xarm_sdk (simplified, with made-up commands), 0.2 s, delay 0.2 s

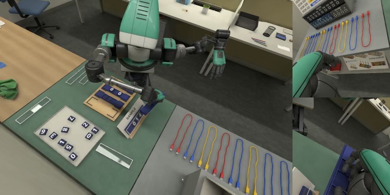R 480 100 100, 0 0 -100, -77 64 0, 19, tips 17 22 107, 18 68 108, 6 44 65, -10 41 58, -22 40 53. L 301 460 215, 0 0 -100, -100 0 0, 96, tips 15 12 123, 21 -106 124, 4 -106 125, -13 -107 122, -28 -104 102. Base. Camera 973 -14 821, -59 8 -81, 1 100 9
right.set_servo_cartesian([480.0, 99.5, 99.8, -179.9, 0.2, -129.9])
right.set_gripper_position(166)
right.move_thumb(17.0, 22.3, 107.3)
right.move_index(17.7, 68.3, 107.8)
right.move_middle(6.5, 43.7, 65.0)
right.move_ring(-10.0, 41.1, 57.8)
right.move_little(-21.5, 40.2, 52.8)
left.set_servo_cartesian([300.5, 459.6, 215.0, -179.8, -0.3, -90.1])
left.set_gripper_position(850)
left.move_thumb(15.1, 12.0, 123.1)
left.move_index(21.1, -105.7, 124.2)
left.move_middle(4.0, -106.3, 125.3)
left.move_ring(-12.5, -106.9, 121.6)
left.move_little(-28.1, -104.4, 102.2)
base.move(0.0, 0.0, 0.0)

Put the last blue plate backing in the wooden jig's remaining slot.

right.set_servo_cartesian([478.6, -17.2, 126.4, -180.5, -0.7, -159.1])
right.set_gripper_position(34)
right.move_thumb(16.8, 30.3, 103.8)
right.move_index(19.2, 57.7, 103.4)
right.move_middle(6.5, 44.7, 63.2)
right.move_ring(-10.0, 42.2, 56.4)
right.move_little(-21.3, 40.7, 52.0)
left.set_servo_cartesian([300.7, 458.7, 215.4, -179.8, -0.2, -90.1])
base.move(0.1, 0.0, 0.0)
